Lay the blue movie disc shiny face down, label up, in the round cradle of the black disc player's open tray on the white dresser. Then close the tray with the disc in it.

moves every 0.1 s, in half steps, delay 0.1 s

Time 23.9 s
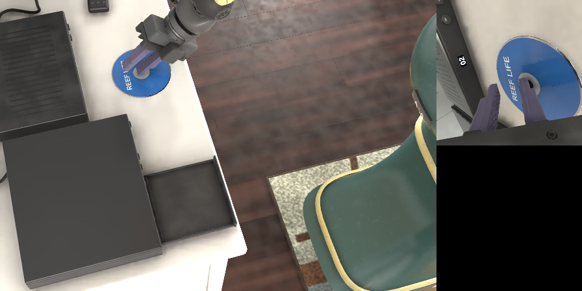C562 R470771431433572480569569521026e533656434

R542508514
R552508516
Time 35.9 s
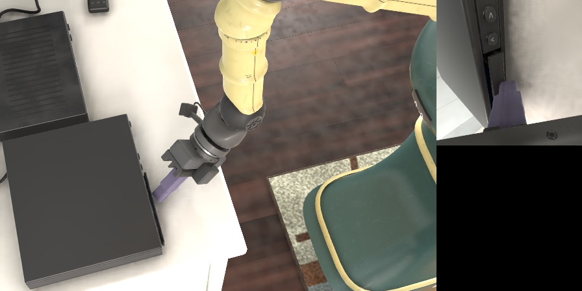C562 R486771363440568459557573538000e526655396

hold
hold
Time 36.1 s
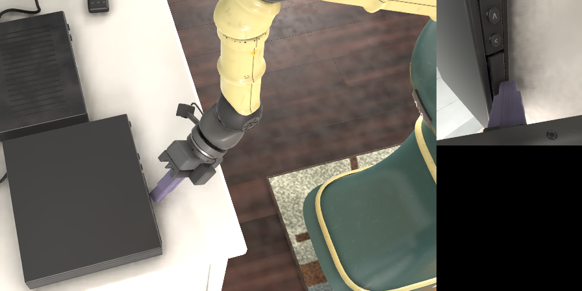C562 R485771362440568459557573538000e526655396

R508494503
R523484508502500501510
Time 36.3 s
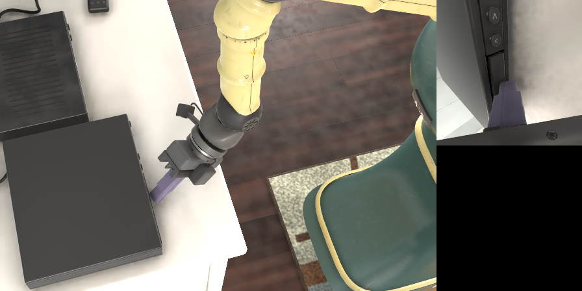C562 R485771362440568459557573538000e526655396

R544472513500500500509
R558460515500500500540
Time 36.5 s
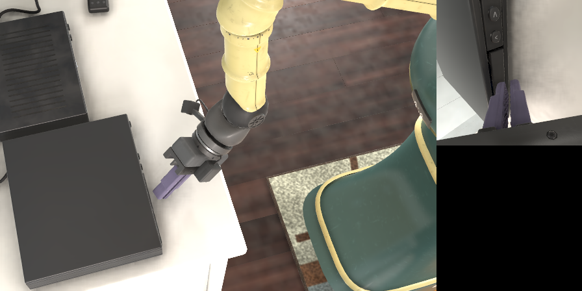C562 R489769364440569459557573539010e526653396

R564450519500500500540
R565442518500500500540
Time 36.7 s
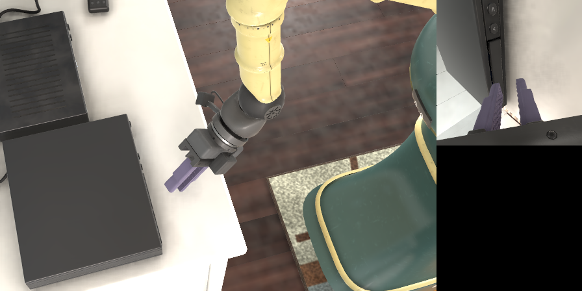C562 R495763365440568459557573538031e528648396

R561444517500500500540
R555452515500500500540
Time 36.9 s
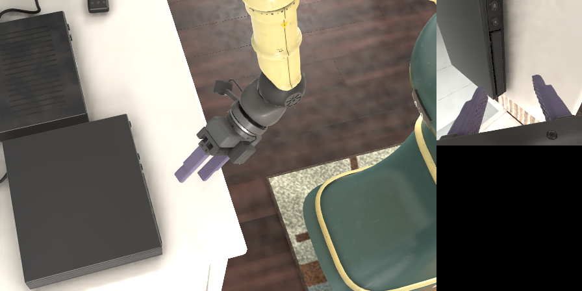C562 R501758367440568459557573538060e530642398

R541464511500500500530
R529474507
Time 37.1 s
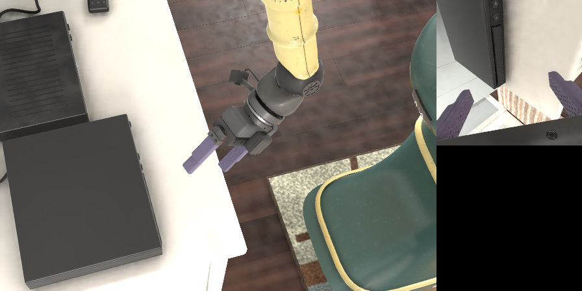C562 R508751369439568459557573538109e532636399

R515488503
hold
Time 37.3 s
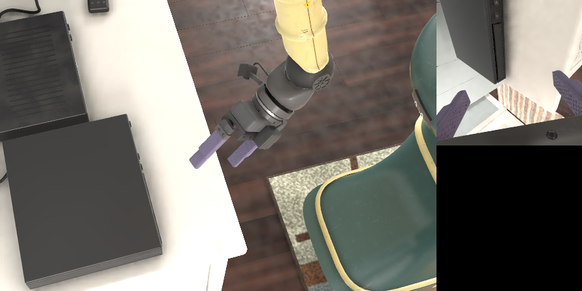C562 R511749370439569460557573538110e534633399

hold
hold
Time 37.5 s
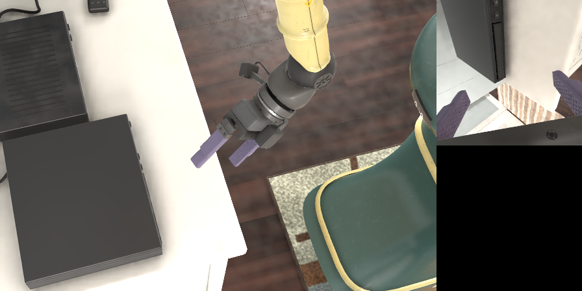C562 R511749370439568459557573538110e534633399

R500502500
hold
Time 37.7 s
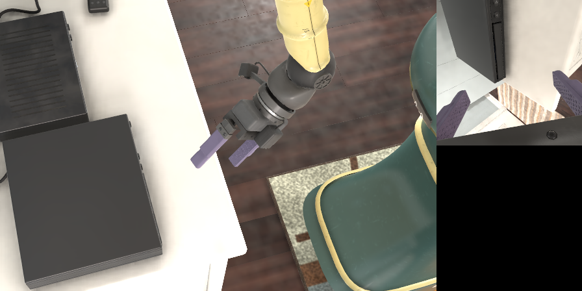C562 R511749370440568459557573538110e534633399

hold
hold
